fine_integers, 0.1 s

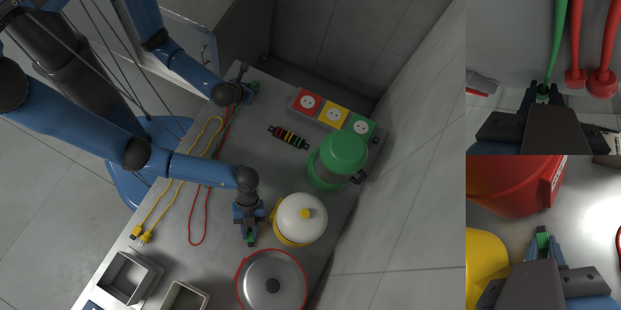R 640 -157 21, 32 -46 -83, -81 -58 1, 24. L 392 294 23, 9 64 -76, -99 13 0, 27. Base. Camera 701 -285 1174, -20 27 -94, 86 51 -4
63988,-15654,2119,24628,-12619,7471,2447,39217,29446,2286,-16746,19099,6129,2701,0,0,0

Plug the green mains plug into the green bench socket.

63991,-15664,2086,24642,-12612,7454,1029,39252,29171,5045,-16732,19105,6112,1010,4,9,1
